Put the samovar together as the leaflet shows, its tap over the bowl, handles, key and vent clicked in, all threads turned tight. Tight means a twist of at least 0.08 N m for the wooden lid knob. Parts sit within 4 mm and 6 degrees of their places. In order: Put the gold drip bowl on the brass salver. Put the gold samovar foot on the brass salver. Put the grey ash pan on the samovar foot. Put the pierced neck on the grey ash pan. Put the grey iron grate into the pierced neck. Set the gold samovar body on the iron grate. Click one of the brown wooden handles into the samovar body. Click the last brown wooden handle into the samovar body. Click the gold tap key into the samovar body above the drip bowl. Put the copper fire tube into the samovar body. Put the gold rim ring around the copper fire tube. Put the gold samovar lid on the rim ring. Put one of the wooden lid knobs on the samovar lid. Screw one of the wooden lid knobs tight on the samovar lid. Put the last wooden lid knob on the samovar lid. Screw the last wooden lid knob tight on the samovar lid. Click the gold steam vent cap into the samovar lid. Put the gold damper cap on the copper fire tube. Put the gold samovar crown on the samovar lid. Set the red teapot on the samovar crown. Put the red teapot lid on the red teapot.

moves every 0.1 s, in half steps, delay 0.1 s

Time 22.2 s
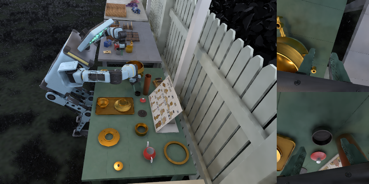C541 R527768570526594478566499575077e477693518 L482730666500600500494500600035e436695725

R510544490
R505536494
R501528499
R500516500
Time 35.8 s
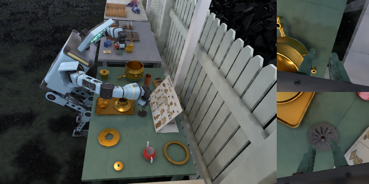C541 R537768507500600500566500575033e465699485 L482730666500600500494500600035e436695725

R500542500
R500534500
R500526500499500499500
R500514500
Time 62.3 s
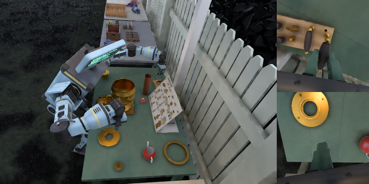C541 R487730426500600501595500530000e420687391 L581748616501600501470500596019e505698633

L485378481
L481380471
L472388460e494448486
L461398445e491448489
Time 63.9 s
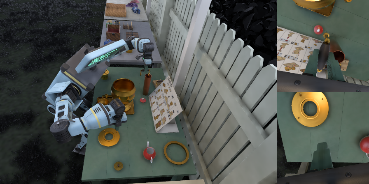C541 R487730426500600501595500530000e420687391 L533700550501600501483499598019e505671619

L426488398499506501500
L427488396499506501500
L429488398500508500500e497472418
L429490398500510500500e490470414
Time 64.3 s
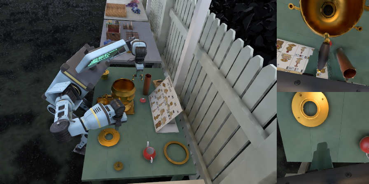C541 R487730426500600501595500530000e420687391 L519698530500600501487499599019e506665603

L426496398499508501500e487476411
L427510399499506501500
L436532410
L448564427499502499500
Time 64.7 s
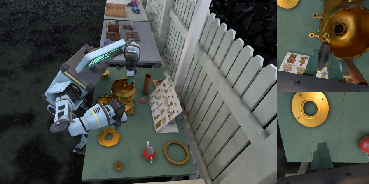C541 R487730426500600501595500530000e420687391 L501698505500600501493499600019e503660583

L464576450
L484566476e508520483
L496544493499500501500
L500518500
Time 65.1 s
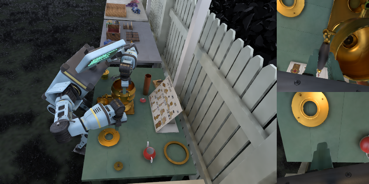C541 R487730426500600501595499530000e420687391 L494713496501600501493499600019e504664572

L501504501
hold
hold
L501510501
L501520501
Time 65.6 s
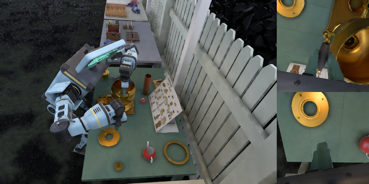C541 R487730426500600501595499530000e420687391 L495714496500600500493500600019e505665573

L500522500
L500516500
hold
hold
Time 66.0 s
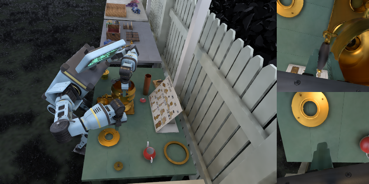C541 R487730426500600501595500530000e420687391 L495718496500600500493500600019e506667573

hold
L500508500
L500516500
L500518500
L500518500
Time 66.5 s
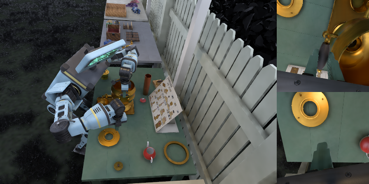C541 R487730426500600501595500530000e420687391 L495721496500600501494499600019e506668573

L500518500
L500518500
L501518501
L500516503
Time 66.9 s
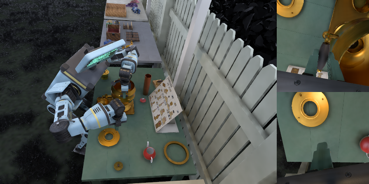C541 R487730426500600501595499530000e420687391 L495722496501600499493501600019e507669573

L500508503
L499502504
hold
hold
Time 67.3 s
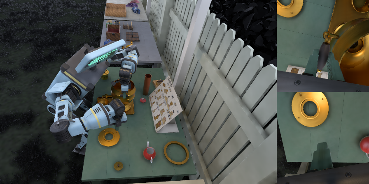C541 R487730426500600501595500530000e420687391 L495722496501600499493501600019e507670573

L500502500
hold
L500502500503500500510
hold
L500502500
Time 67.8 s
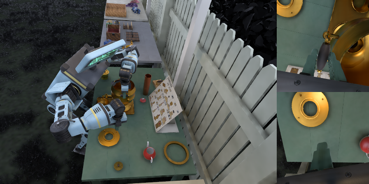C541 R487730426500600501595500530000e420687391 L495722496501600500493500600029e507670573

hold
L500494500
L500466500e490480505
L504438507497500500500e486468512
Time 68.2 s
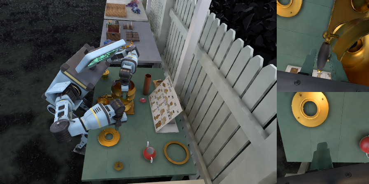C541 R487730426500600501595500530000e420687391 L495721496500600501493499600029e507669572

L528432534
L553442566
L571466585500496500500
L577490594500492500503e511510590
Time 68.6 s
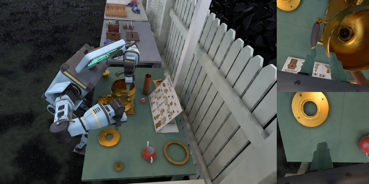C541 R487730426500600501595499530000e420687391 L503708506501600499493501600029e506665581

L580506596501492501500e509516590
L580512596503492500500
L578516595501492499500
L578516598501494499500
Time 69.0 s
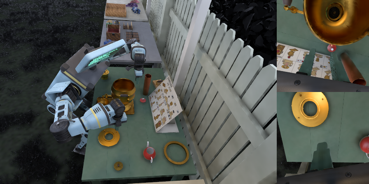C541 R487730426500600501595499530000e419687391 L518708524500600500487500599032e508668600

L577514597500494500500e492524572
L578514595501494501503e489518561
L578512595503494500500
L580512596501494499500
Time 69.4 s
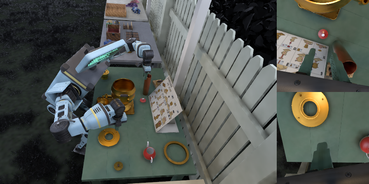C541 R487730426500600501595499530000e420687391 L538712548500600500482500598035e507674616

L580514596500494500500
L580514596500494500500
L578514595501494499500e494514524
L578514595501494499500e495506514
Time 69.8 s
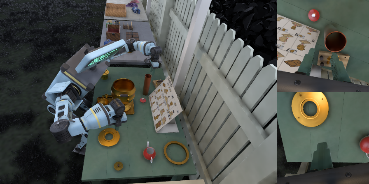C541 R487730426500600501595499530000e420687391 L555715570499600500478500598035e505680625

L578516595501492499503
L577520594501490499500
L575534589501492499500
L571554583501494499500
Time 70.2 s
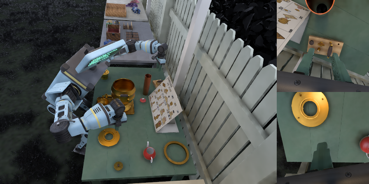C541 R487730426500600501595499530000e420687391 L572719591500600500472500596038e506682627

L557580567
L546598551e515538490
L531608532
L519610518
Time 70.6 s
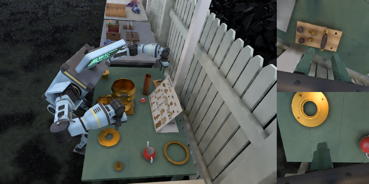C541 R487730426500600501595499530000e420687391 L584737605499600500470499595038e509690624

L509590508
L503562503
L500532500
L500508497500500500500
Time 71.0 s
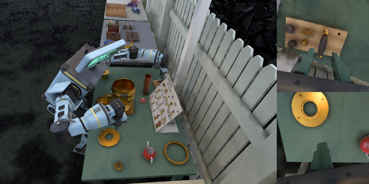C541 R487730426500600501595500530000e420687391 L585755607500600501470499595038e510699624

hold
hold
L500522500
L500542500
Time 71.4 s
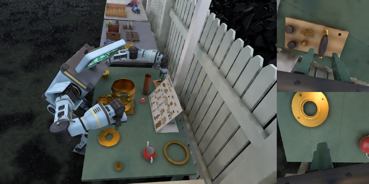C541 R487730426500600501595499530000e420687391 L585755606500600500470500595038e510700624

L500550500
L500544500
L500536500e501510499
L500524500
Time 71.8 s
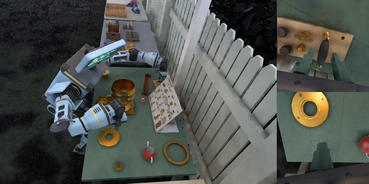C541 R487730426500600501595500530000e420687391 L585766606500600501470499595038e510704624

L500512500
hold
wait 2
L500500500500500500462
hold
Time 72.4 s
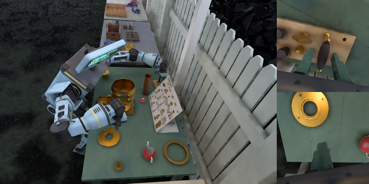C541 R487730426500600501595499530000e420687391 L585768606500600500470499595038e510705624

hold
hold
hold
hold
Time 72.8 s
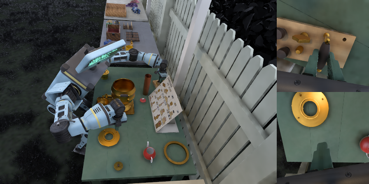C541 R487730426500600501595500530000e420688391 L585768606500600500470500595020e510705624

L500482500
L497450500
L480424501
L450412500
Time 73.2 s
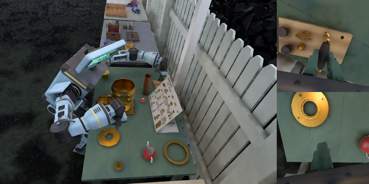C541 R487730426500600501595500530000e420688391 L584761606500600501470499595019e510703625

L425414501500502500500e453456577
L407424503499506501500
L397438502499510501500
L388446499500510503500
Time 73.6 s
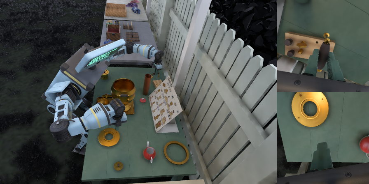C541 R487730426500600501595499530000e419687391 L567744607501600500473500596019e500694640

L385446494500508503500
L386446484500508503500
L389446470500508503500e459488532
L394444455500508503500
